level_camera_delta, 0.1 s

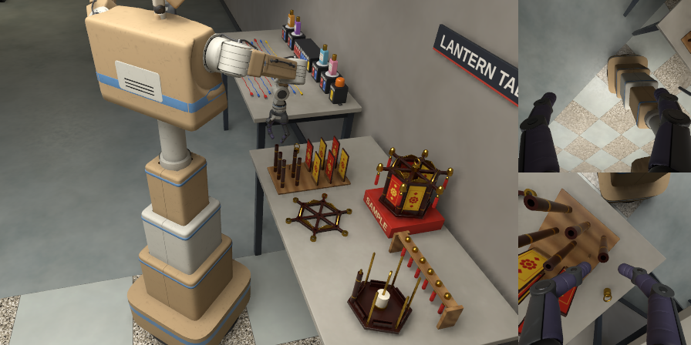R 106 1036 1575, 0 100 0, -78 0 63, 35, tips 0 -26 146, 0 26 146. L -373 659 1789, 0 100 0, 86 0 -51, 126, tips 0 75 146, 0 -74 147. Base. Camera 1231, 1 62 79, 100 -2 0

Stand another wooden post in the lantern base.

R499527496500501500499t500500500i500500500 L500500500500500500500 B500500500
